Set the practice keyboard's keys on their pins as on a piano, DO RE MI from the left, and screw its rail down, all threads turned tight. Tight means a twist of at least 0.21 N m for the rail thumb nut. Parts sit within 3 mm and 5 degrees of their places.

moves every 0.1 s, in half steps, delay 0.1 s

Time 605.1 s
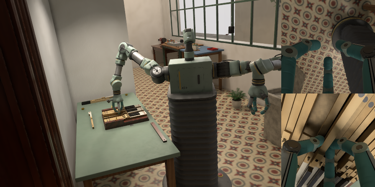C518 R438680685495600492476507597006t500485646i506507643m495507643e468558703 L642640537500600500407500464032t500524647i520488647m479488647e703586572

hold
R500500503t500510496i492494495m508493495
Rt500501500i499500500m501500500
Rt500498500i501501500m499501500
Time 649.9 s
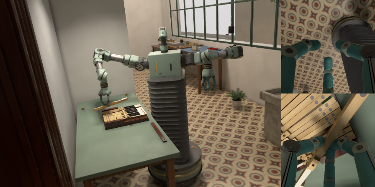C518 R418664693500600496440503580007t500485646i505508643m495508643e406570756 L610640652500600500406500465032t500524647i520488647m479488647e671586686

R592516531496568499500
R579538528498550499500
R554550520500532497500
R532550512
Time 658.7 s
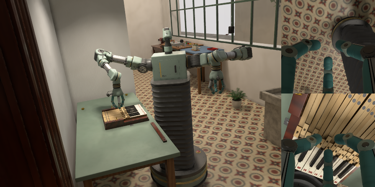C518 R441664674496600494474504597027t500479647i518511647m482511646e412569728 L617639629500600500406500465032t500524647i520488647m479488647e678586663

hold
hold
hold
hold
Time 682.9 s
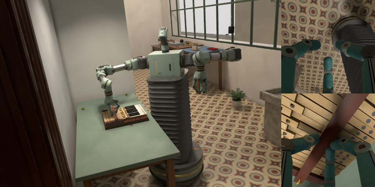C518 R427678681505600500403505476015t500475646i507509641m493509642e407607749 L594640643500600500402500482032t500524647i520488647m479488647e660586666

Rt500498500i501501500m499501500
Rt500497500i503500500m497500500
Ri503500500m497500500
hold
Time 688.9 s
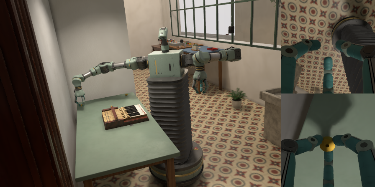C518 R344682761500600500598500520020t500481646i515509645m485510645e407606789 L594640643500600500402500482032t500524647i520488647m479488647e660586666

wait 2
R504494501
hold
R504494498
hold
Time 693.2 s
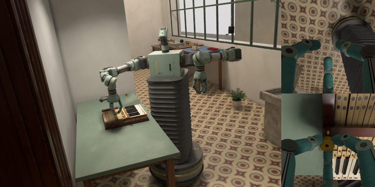C518 R438665650500600500526500597020t500481646i515508645m485509645e420607719 L594640643500600500402500482032t500524647i520488647m479488647e660586666

hold
Ri479486486m521483485
hold
R497498503
R496498505
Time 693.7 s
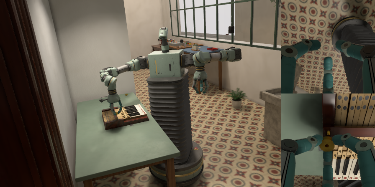C518 R438665650500600500526500597020t500481646i515508645m484508645e420607719 L594640643500600500402500482032t500524647i520488647m479488647e660586666

hold
hold
hold
R499508504
R499518504
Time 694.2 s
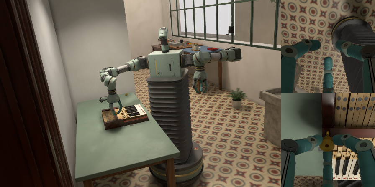C518 R437666650500600500526500597020t500481646i515508645m484508645e420607719 L594640643500600500402500482032t500524647i520488647m479488647e660586666

R497528503
R497528503
R499522502
R500514503
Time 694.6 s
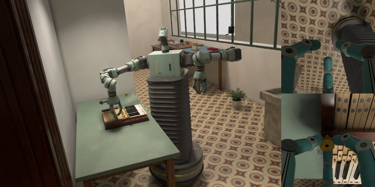C518 R437670650500600500526500597020t500481646i515508645m484508645e420609719 L594640643500600500402500482032t500524647i520488647m479488647e660586666

R500508503
R500504503
R500502503
hold
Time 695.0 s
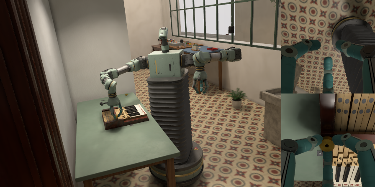C518 R437672650500600500526500597020t500481646i515508645m484508645e420611719 L594640643500600500402500482032t500524647i520488647m479488647e660586666

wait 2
R500498503
R500500503
R500502503
R500504503
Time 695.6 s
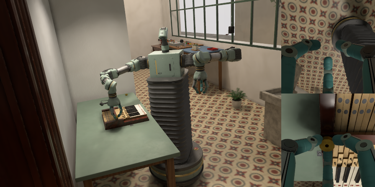C518 R437673650500600500526500597020t500481646i515508645m484508645e420611719 L594640643500600500402500482032t500524647i520488647m479488647e660586666

R500504503
R500504503
hold
hold
R502502501502548501500
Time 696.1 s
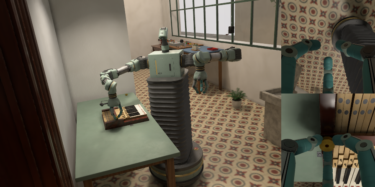C518 R437673650500600499526501597020t500481646i515508645m484508645e420612719 L594640643500600500402500482032t500524647i520488647m479488647e660586666

R503500503502598501500t500522488i480485486m522484485
R503500503500638500500
R503498503500646500500
R502498501500608500500
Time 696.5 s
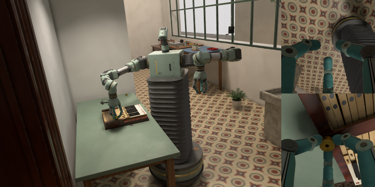C518 R437673650500600500570501572020t500481646i516508645m485509645e420613719 L594640643500600500402500482032t500524647i520488647m479488647e660586666

R502498501501562498500
hold
R500498503
hold
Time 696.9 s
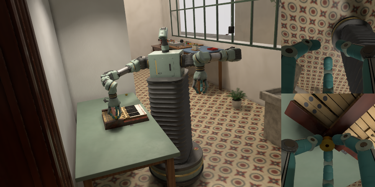C518 R437673650500600500591500541020t500481646i516508645m485509645e421616719 L594640643500600500402500482032t500524647i520488647m479488647e660586666

hold
Rt500512495i489493494m511491494
Rt500500501i499500500m501500500
Rt500498500i501501500m499501500
Rt500497500i502501500m498501500
R500500503t500497499i503501499m497501499
Rt500494500i506504500m494503500
Rm493503500
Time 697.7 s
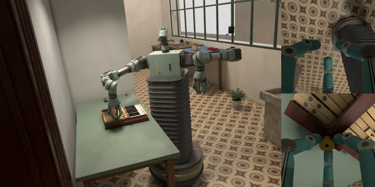C518 R437673650500600500591500541026t500477646i518509646m483510646e421616719 L594640643500600500402500482032t500524647i520488647m479488647e660586666

Ri504504501m495503501
Ri502502501
hold
hold
Rm499500500
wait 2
R500460503
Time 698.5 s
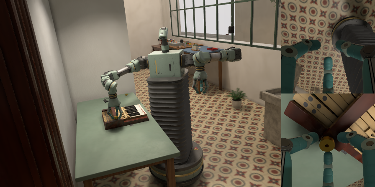C518 R437673650500600500591500541039t500472646i524514647m476514646e421616719 L594640643500600500402500482032t500524647i520488647m479488647e660586666

R500428503
R500424503
hold
hold
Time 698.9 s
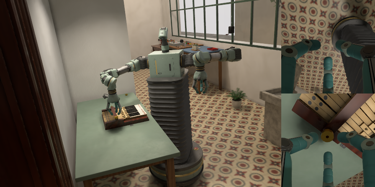C518 R437664650500600500591500541039t500472646i524514647m476514646e420611719 L594640643500600500402500482032t500524647i520488647m479488647e660586666

hold
hold
hold
B501501497
B502503488
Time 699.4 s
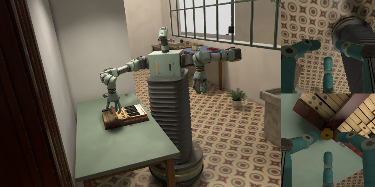C518 R437664650500600500591500541039t500472646i524514647m476514646e420610718 L594640643500600500402500482032t500524647i520488647m479488647e660586666

B505507474
B508511460
B511515447
B512518437
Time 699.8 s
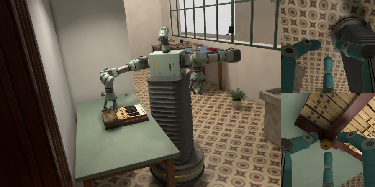C518 R431663657500600500594500534039t500472646i524514647m476514646e420610724 L586640636500600500400500491032t500524647i520488647m479488647e656586656

B514520429
B516521424
B517522421
B516522420
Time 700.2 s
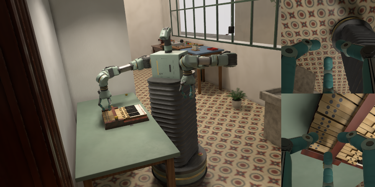C518 R418663674500600500599500514039t500472646i524514647m476514646e420610742 L566640623500600500401500511032t500524647i520488647m479488647e639586629

B515521423
B515519428
B513517437
B511514447
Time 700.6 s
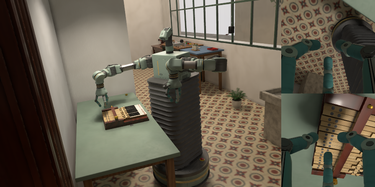C518 R408663695500600500600500493039t500472646i524514647m476514646e425610761 L542640613500600500405500532032t500524647i520488647m479488647e614586604

B508511459
B505508472
B502504486
hold
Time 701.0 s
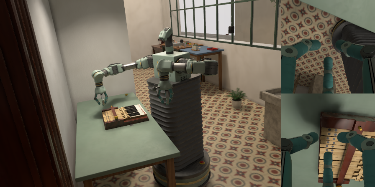C518 R404664706500600500598500482039t500472646i524514647m476514646e429610772 L529640610500600500409500542032t500524647i520488647m479488647e597586592

hold
hold
hold
hold
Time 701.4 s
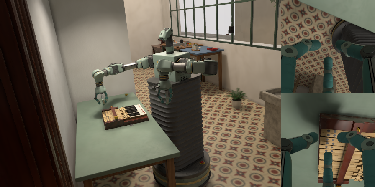C518 R404663707500600500598500482039t500472646i524514647m476514646e430610773 L529640611500600500409500542032t500524647i520488647m479488647e596586592

hold
hold
hold
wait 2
R509498523500498500500t500497500i503502500m497502500
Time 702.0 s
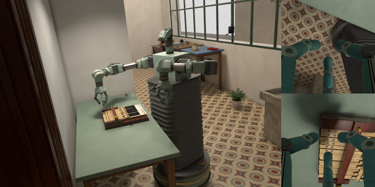C518 R404664706500600500598500482039t500472646i524514647m476514646e430610772 L529640611500600500409500542032t500524647i520488647m479488647e596586592

R517498551500496500500
R529498590500488500500
R537498618500478500500
R544498637500466500500
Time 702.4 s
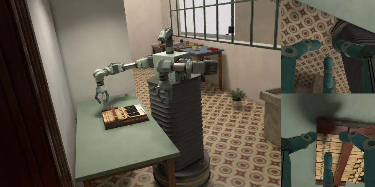C518 R406664712500600500599500484045t500469646i526515647m473515646e430610779 L529640610500600500409500542032t500524647i520488647m479488647e596586592

R547498642500460500500
R549498644500456500500
R547498642501454498500
R547498642501454498500
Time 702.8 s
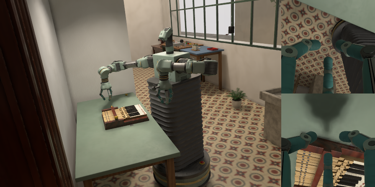C518 R413664735499600500600501504046t500469646i527515647m473516646e435609802 L529640611500600500409500542032t500524647i520488647m479488647e596586592

R547498642501454498500
R547498642500454500500
R547498642500454500500
R547498642500456500500
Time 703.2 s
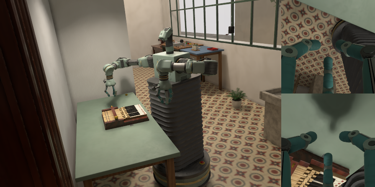C518 R420664758500600500595500530046t500469646i527515647m473516646e446606824 L529640611500600500409500542032t500524647i520488647m479488647e596586592

R548498641501456498500
R548498641501456498500
R548498641501454498500
R546498641500454500500
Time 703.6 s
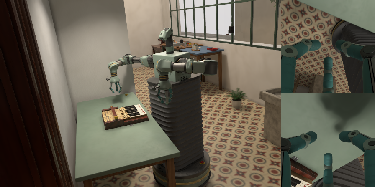C518 R428664781500600500585500553046t500469646i527515647m473516646e463602842 L529640611500600500409500542032t500524647i520488647m479488647e596586592

R547496642500454500500
R547496642500454500500e622470557
R547500642500454500500
R545510638500454500500
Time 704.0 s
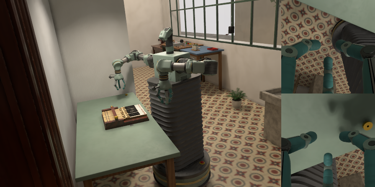C518 R436664807500600500566500575046t500469646i527515647m473516646e489595856 L529640611500600500409500542032t500524647i520488647m479488647e596586592

R543526631500456500500
R535552601500464500500
R524572565500474500500e530506507
R513570532e502518501
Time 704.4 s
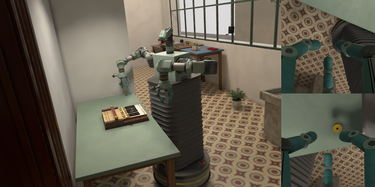C518 R442667826500600499549501587046t500469646i527515647m473516646e501592860 L529640611500600500409500542032t500524647i520488647m479488647e596586591

R505556512
R502530501502498501500
R503514500
hold
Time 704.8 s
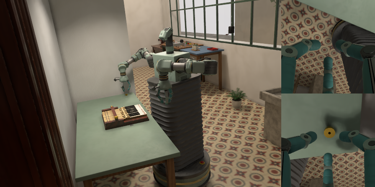C518 R443678829500600500543500590046t500469646i527515647m473516646e501594860 L528640611500600500409500542032t500524647i520488647m479488647e596586591

hold
hold
hold
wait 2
R501496498
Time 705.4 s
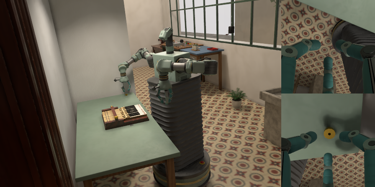C518 R443678829500600500543500590046t500469646i527515647m473516646e501594860 L528640611500600500409500542032t500524647i520488647m479488647e596586591

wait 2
R506524502500506500500
R508552506500512500500
R508570506500512500500
R503566505
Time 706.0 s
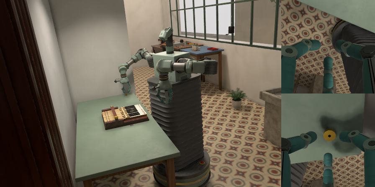C518 R443683830500600500547500588046t500469646i527515647m473516646e501595860 L529640611500600500409500542032t500524647i520488647m479488647e596586591

R503544503e484516497
Re491514498
hold
Rt500504500i496498500m503498500
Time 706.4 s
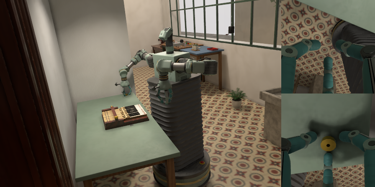C518 R443691830500600500548500587046t500469646i527515647m473516646e498597859 L528640611500600500409500542032t500524647i520488647m479488647e596586592

Rt500512500i489494500m510494500
Rm510494500
Ri496498500
Rt500508497i490494495m510494496
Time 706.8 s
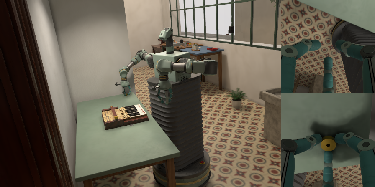C518 R444691830500600500548500588027t500479647i518511647m481511647e498598859 L529640611500600500409500542032t500524647i520488647m479488647e596586592

Rt500514493i481489489m518490490
R503494500m516491490
R503480500t500514493i481489489m518490490
R503464500m517490490
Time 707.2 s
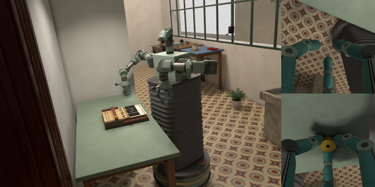C518 R444690830500600500548500588021t500482646i516510646m484509645e498598859 L528640611500600500409500542032t500524647i520488647m479488647e596586592

R503450500
R500446500
R501460498
Rt500516492i479487488m520489488
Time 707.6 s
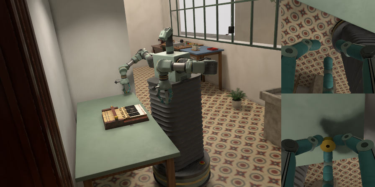C518 R444683830500600500548500588021t500482646i516510646m484509645e500596860 L529640611500600500409500542032t500524647i520488647m479488647e596586592

Rt500518490i477486485m522487486
R502496501t500520489i475484483m525486484
hold
hold
R503474500i475485483 L482504509500494500500t500504500i504498500m497498500
